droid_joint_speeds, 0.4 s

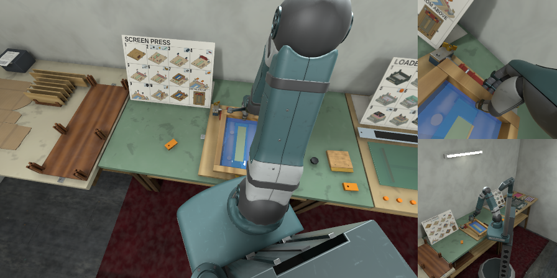R joints 28 24 139 -20 3, 441 -184 71, 1 3 -100, 87 -50 0, 18, tips 15 29 124, 23 62 126, 6 63 126. Torso joints 695. Base. Camera 3 149 766, 47 -18 -87, -35 -94 0

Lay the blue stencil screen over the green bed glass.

[-0.01, 0.25, -0.04, -0.22, 0.00, 0.97, 0.000, 0.000, 0.000, 0.000, 0.000, 0.000, 0.001, -0.003, -0.004, 0.000, 0.000, 0.000, 0.000]
